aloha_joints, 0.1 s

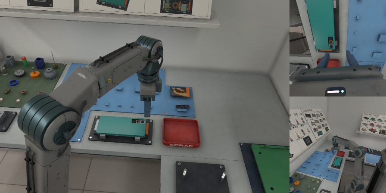R joints 68 7 27 89 -8 89 -126, 343 -307 62, -10 -1 -99, 99 -10 -10, 55. Torso joints 159. Base. Camera -253 -221 666, 73 -9 -67, -10 -99 3
[1.195, 0.124, 0.463, 1.549, -0.131, 1.552, -2.197, 0.50, 0.159, 0.000, 0.000, 0.000]

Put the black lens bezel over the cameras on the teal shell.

[1.152, 0.292, 0.454, 1.360, -0.229, 1.625, -2.214, 0.46, 0.159, 0.000, 0.000, 0.000]
